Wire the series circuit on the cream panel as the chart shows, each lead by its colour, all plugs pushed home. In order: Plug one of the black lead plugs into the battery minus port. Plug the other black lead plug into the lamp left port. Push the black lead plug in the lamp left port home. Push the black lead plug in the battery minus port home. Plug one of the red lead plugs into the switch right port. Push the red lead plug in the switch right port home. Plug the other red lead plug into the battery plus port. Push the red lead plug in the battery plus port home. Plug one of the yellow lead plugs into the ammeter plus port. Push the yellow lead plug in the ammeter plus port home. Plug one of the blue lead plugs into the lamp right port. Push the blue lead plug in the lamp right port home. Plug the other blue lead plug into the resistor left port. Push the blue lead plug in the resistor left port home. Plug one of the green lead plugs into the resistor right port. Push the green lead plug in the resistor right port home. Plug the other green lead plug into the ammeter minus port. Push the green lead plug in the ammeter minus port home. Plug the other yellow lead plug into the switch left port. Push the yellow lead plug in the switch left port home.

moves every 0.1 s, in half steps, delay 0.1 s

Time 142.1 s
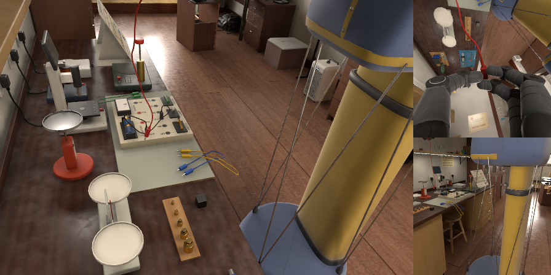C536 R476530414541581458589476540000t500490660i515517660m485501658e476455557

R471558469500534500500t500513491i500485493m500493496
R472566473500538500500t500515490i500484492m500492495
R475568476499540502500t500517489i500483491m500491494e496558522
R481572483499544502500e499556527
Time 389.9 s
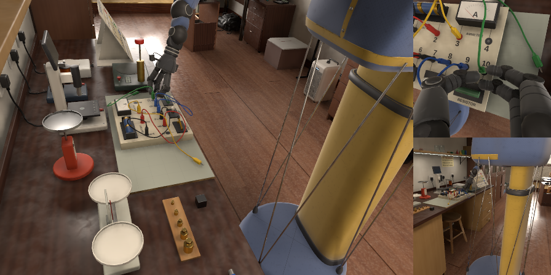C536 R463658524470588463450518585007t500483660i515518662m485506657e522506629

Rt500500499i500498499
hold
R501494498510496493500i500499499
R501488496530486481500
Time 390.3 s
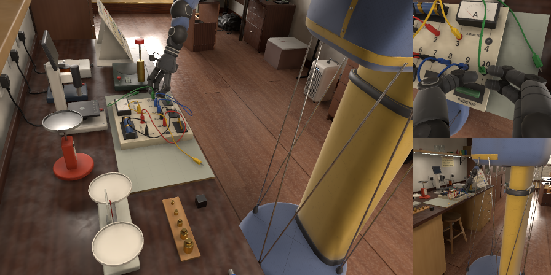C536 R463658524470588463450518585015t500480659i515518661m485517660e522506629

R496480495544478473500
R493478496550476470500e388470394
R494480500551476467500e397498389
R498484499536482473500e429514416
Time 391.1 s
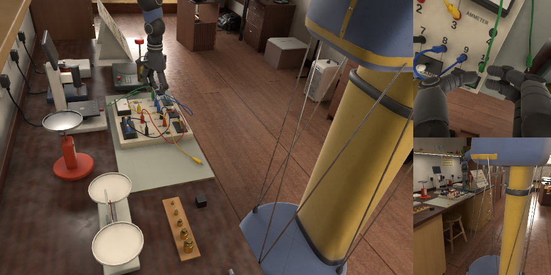C536 R462654525500600499435501576015t500480658i515518660m485517660e498503606

hold
R501498498
R503498497500504500500
R503496495500514500500
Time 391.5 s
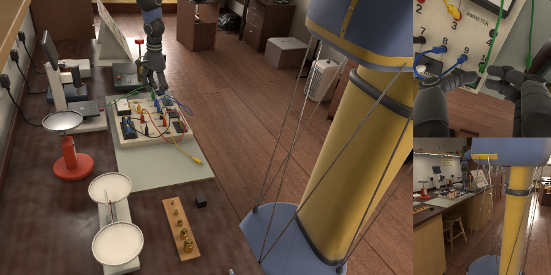C536 R462654525500600500435500576015t500480658i515518660m485517660e497503605

R502494493500516500500t500505500i500495500m500495500
R503494495500510500500
Rt500505500i500495500m500495500
Rt500504500i500495500m500495500
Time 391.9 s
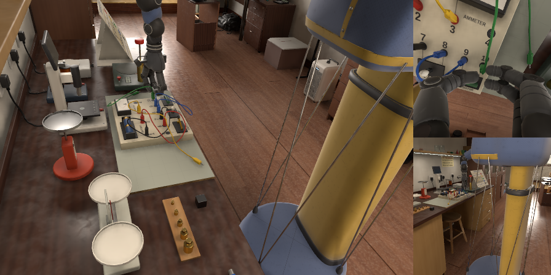C536 R462654524500600500442501581007t500485658i515514660m485513660e497503605

Rt500503500i500495500m500495500
Rt500504500i500498500m500495500
Rt500499500i500500499m500495500
R503500497m500495500
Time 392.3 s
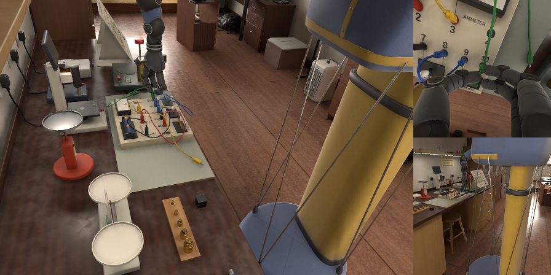C536 R462654524500600499442501581000t500488659i515511661m485508660e497503606

R503502497t500501499i500498499m500499500
R503504497t500504498i500497499m500499499
R503506497
R502510499m500500499
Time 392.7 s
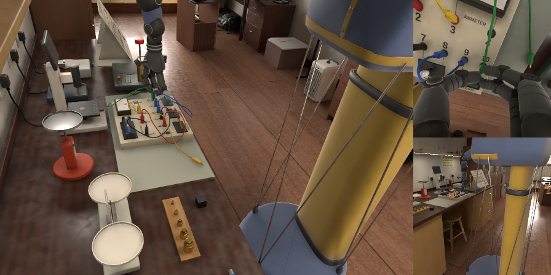C536 R462654524500600499442501581000t500487658i515511659m485505660e497503605

R502514499
R502516499
R504518501
R504518501
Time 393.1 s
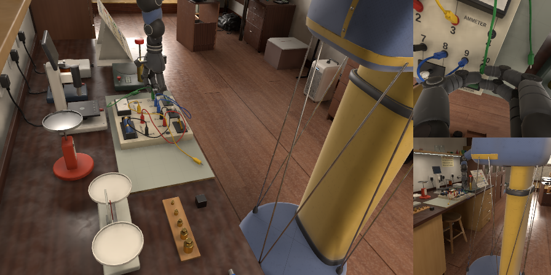C536 R462655523500600499442501581000t500487657i515513658m485505659e497504605

hold
hold
hold
R504518501
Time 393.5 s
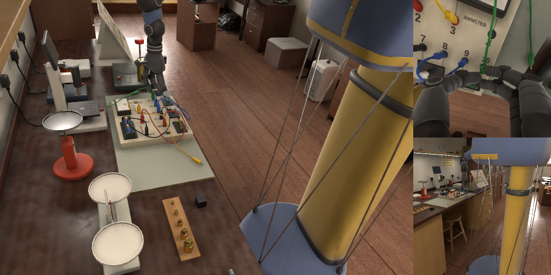C536 R462655523500600499442501581000t500487657i515513657m485505659e497504605

hold
R504520501
hold
hold
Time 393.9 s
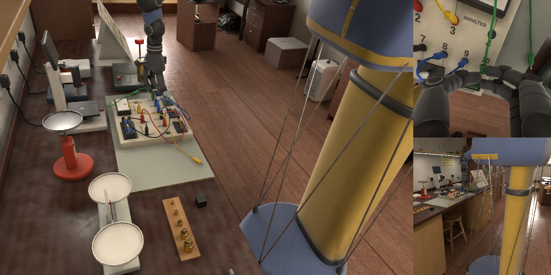C536 R462655523500600499442501581000t500487656i515513657m485505659e497504605

hold
R505510505
R508504506
hold
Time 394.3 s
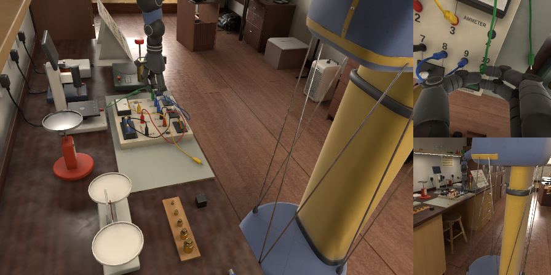C536 R462655524500600499442501582000t500487657i515513658m485505659e498504606

R504508501
R504510501
R504512501
R504512499
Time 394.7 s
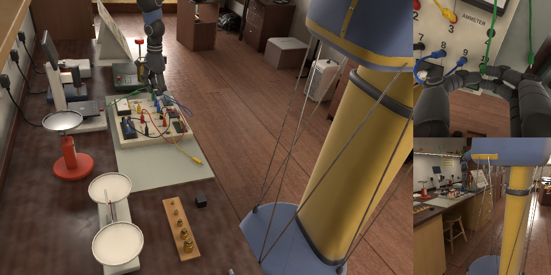C536 R462656524500600499442501581000t500488657i515512659m485505659e497504606

R504512499
hold
hold
hold
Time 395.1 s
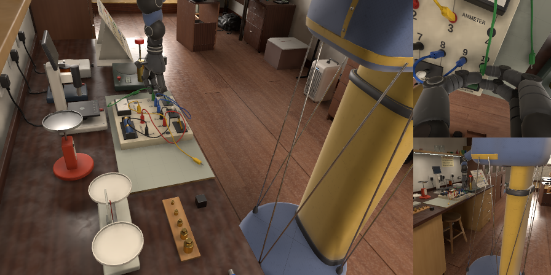C536 R462656524500600499442501582000t500488657i515512658m485505659e497505605

R504504501
R504498501
R504496499t500500501i500498500m500503500
R504494499t500498501i500501501m500507501
R504488499t500488502i500510500m500516501
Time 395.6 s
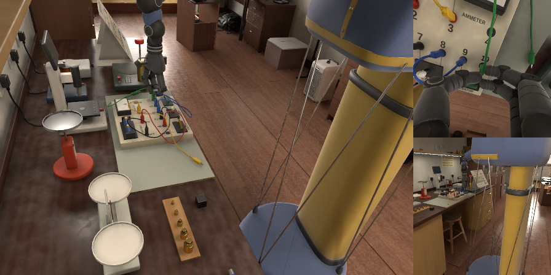C536 R462656524500600499442501581000t500488658i515512659m485508659e498504606

R504480499t500496501i500503501m500507501
R502470499t500490500i500510500m500511500
R502462499t500498499i500503500m500503500
R498448499t500489501i500511500m500511500e505472511
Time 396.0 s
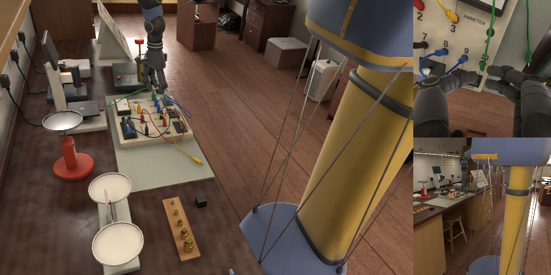C536 R462650525500600499442501581020t500478659i515521660m485520660e499502607

R490436503502500499500t500503500i500498500m500498500e502466506
R470438519509498495500t500504500i500496500e486462485
R450454537520496488500e466470460
R435484549531494483500
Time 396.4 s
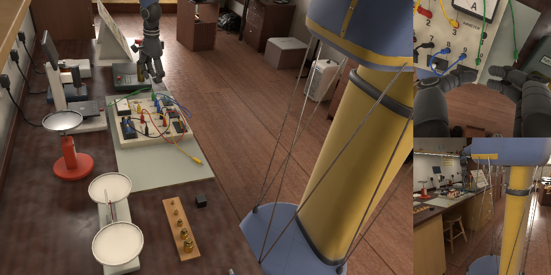C536 R456639529503600505441498581017t500480659i515519660m485519660e496494605

R431514557538492479500
R435540551541490476500
R448556544541492476500
R462568533540492481500
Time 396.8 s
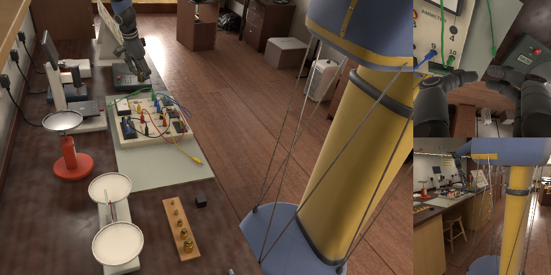C536 R444646540519593531435488575015t500480659i515518660m485518660e481498581

R472574526535492484500e449568352
R481570520524494489500e463554375
R484556517513496494500e477542409
R493532510e488528449
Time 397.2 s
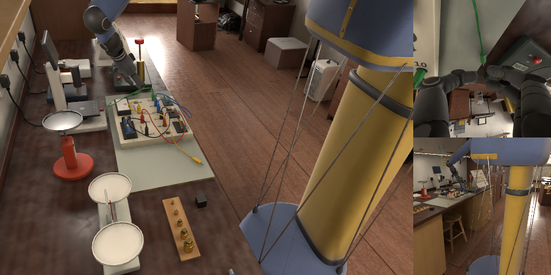C536 R439660545526585546431482571015t500480659i515518660m485518660e473508558

R499510504502498501500
hold
hold
R501518496516500514500t500498500i500501500m500502500
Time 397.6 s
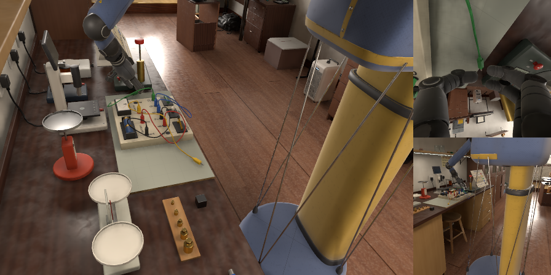C536 R438661546525584547431482570015t500480659i515518660m485518660e473509556

R501536496530500527500
R505538495538500533500t500499500
R504526499539500535500t500504500i500496500m500496500
R504518499525498524500t500505501i500495500
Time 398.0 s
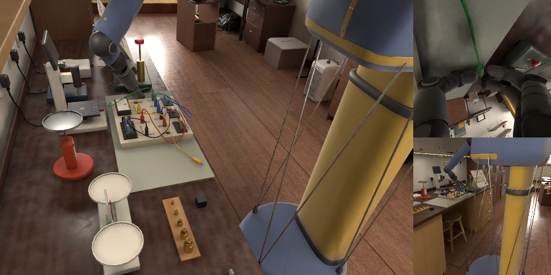C536 R438665546510576565437454563014t500482657i515518660m485519660e471515544

Rt500503501m500495500
R502522506510500507500t500502502i500495500m500495500
Rt500501502i500495500m500496500
R502520508512500507500t500501502i500495500m500495500
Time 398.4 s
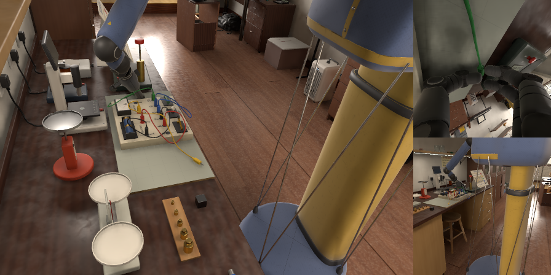C536 R438666545507575565438452562000t500490656i515512660m485513660e471516543

R500518508t500502502i500495500m500495500
Ri500499500
Rt500499501i500497498m500499499
Rt500504498i500492495m500495497
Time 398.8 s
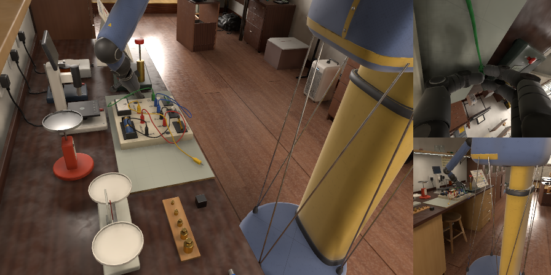C536 R438666545506574567438450561000t500493656i515512661m485509660e471516542

Rt500509495i500487493m500491494
Rt500510495i500486492m500490494
R504512505505500503500t500509496i500485493m500490495
R505506505490498503500
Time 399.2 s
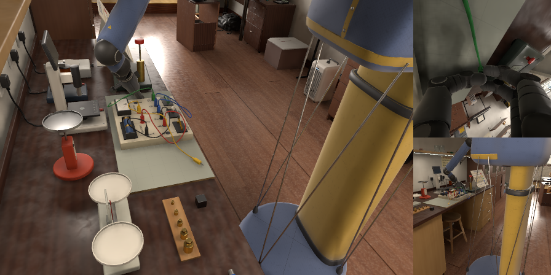C536 R438667546505573568439449561000t500497652i515511660m485506657e471517541

R505496505477498500500
R507482502473498487500i500485492
R507468496478498473500t500508496i500486492
R506450486486500471500m500490495
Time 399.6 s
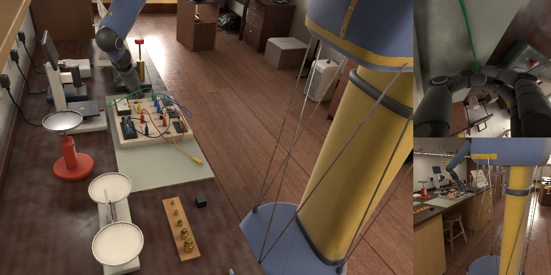C536 R438664546511583555434464567000t500497654i515505658m485505658e473510554

R507440479493502475500t500509495i500489494
R511438474492502479500
R513442472486500481500t500508496i500490495m500491496e496462501
R511464480488500487500t500506497i500492495m500493496e498472499
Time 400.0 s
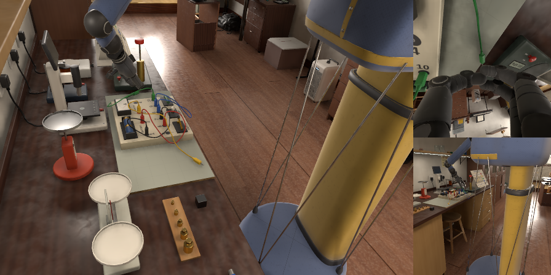C536 R440653541524584549431480569000t500497654i515505659m485505658e472502555

R504484493t500505498i500493496m500494497
Rt500504498i500494496
Rt500502499i500496497m500496498
Rt500500501i500498498m500499499
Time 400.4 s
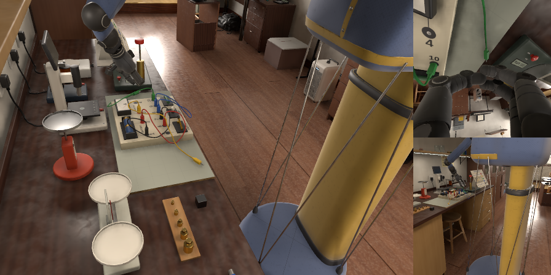C536 R440651540526584547430484570000t500496655i515505659m485505659e472500555

Rt500498501i500499499m500501500
Rt500497502i500501500m500502501
Rt500496502i500501500
Rt500497502
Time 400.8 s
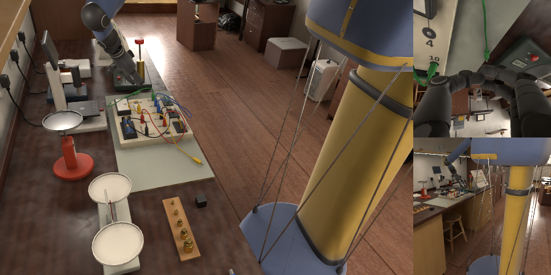C536 R440651540527584547430484570000t500493656i515507660m485507660e472500555

R502500499
R499516511t500496501i500503500m500503500
R496536522t500491501i500509500m500508500
R495548526t500487501i500513500m500512500
R493548521500500500500
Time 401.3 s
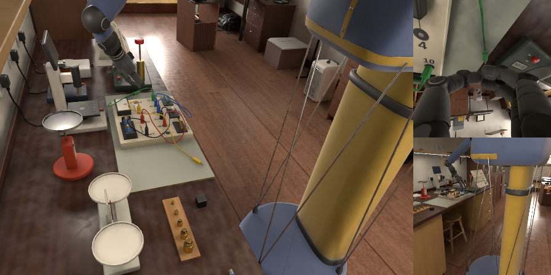C536 R440657543527584547430484570003t500487658i515512660m485512660e472505554

R494542510
R497536503
R501528502
R503524503t500505500i500497500m500497500
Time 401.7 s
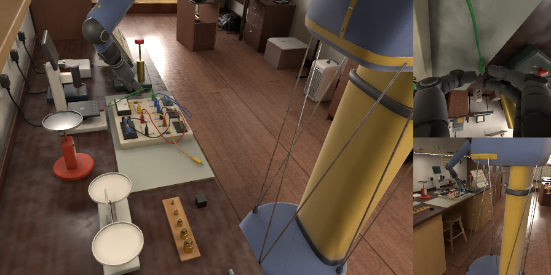C536 R438666546528584547430484570018t500479658i515520660m485520660e472512551

R502512501t500506500i500495500m500495500
hold
Rt500503500m500495500
Rt500503501i500496501m500495500
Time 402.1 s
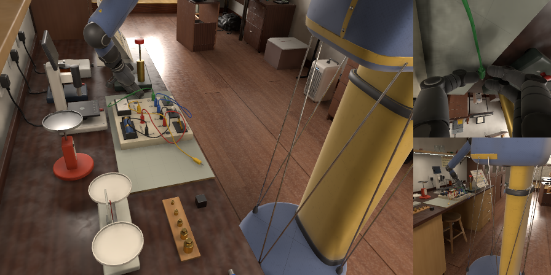C536 R438668546527584546430483570010t500484658i515518659m485515660e473513551

Ri500496501m500495500
R505504496499500498500t500503500i500496501m500495500
Rt500498500i500495501m500495500
Rm500495500
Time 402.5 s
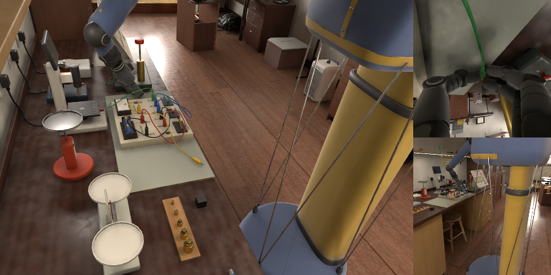C536 R438668546527585546431483570006t500486659i515517660m485512660e473513552

Ri500498500
Rt500507496i500496498m500498498
Rt500514492i500491495m500494495
R505504496t500518489i500486493m500491493
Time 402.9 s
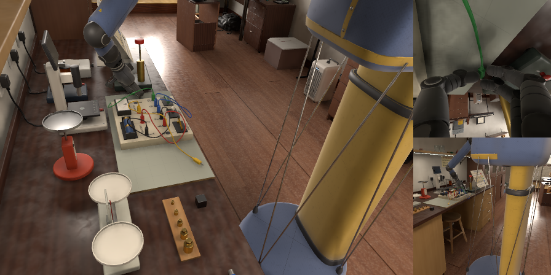C536 R438668546527585546431483570002t500487658i515517659m485506658e473513552

R505496496t500512492m500492495
R505488496t500511494i500485494
R507476494i500485494m500494498
R506464492t500509495i500486495m500496499
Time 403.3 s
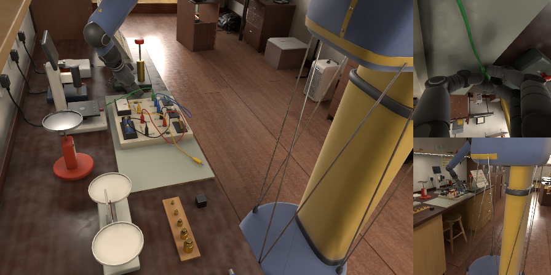C536 R438667546527584546430484570000t500491656i515517659m485502656e473512552

R508450490t500506497i500489496m500498500
R508442485t500504498i500492497m500500501
R512440476
R512442470t500506496i500491496m500499499
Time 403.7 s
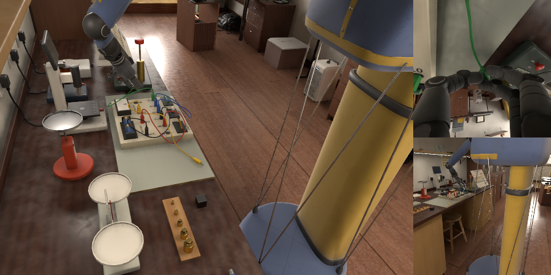C536 R439657543527585546430484570000t500490657i515516660m485503658e472504555

R511462478t500508495i500490495m500497498
Rt500509494i500488494m500496497
R504498499i500489494
Ri500488494m500496498
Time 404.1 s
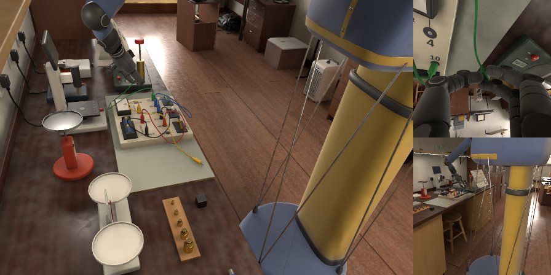C536 R441651540527584546430484570000t500491657i515516660m485502657e472501556

R501496498498502501500t500507496i500490495m500498499
R503490495489516511500t500505497i500491496m500499500
R502484491477530523500
R502480491471538529500t500506497
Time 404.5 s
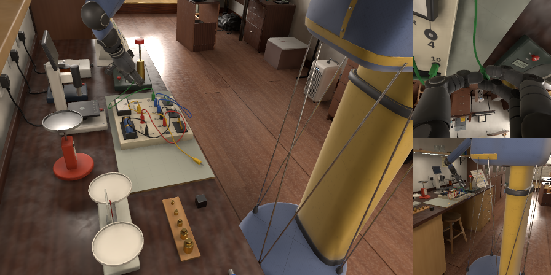C536 R440651539526588540437484576000t500490658i515516660m485502657e475499566

R501478489468538528500t500508495i500489495m500497498
R501480487466536528500t500510494i500488494m500496497
R500480484465534530500t500511493i500487493m500494497e571490628
R502482483466530534500t500513492i500485492m500493496e578498626
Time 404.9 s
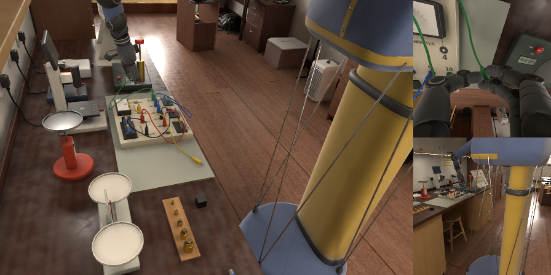C536 R440648537514598515461492592000t500491658i515515660m485502657e487495592

R503482481467528538500t500514491i500484492m500493496e582508618
R506484478468524540500
R504484476467520544500i500483491m500492495
R504490476467516546500t500514491
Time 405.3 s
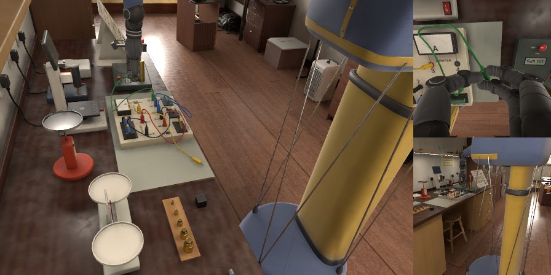C536 R439645532488599493479505598000t500491658i515516660m485501657e504497614

R506492478468514548500
R506492476470514548500
R506494476472512549500
R503498474473510547500
